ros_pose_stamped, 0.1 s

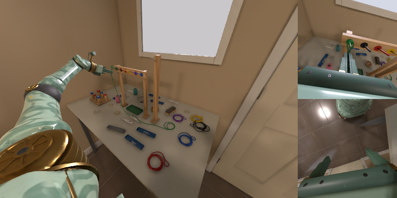R 412 -173 128, 0 0 -100, 0 100 0, 110. L 440 811 349, 89 16 -42, 16 -99 -2, 3. Base. Head 48 30. Camera 149 67 544, 58 64 -50, 74 -67 0
right_pose: {position: {x: 0.4121, y: -0.1727, z: 0.1276}, orientation: {x: 0.000, y: -1.000, z: 0.000, w: 0.001}}
right_gripper: {position: 0.1100}
left_pose: {position: {x: 0.4397, y: 0.8107, z: 0.3489}, orientation: {x: -0.841, y: -0.066, z: -0.535, w: 0.051}}
left_gripper: {position: 0.0033}
base: {forward: 0.0000, left: 0.0000, turn_left: 0.000}
head: {pan: 0.830, tilt: 0.523}

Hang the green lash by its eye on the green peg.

right_pose: {position: {x: 0.4122, y: -0.1729, z: 0.1275}, orientation: {x: 0.000, y: -1.000, z: 0.000, w: 0.000}}
left_pose: {position: {x: 0.4584, y: 0.8145, z: 0.3392}, orientation: {x: -0.841, y: -0.066, z: -0.535, w: 0.052}}
left_gripper: {position: 0.0005}
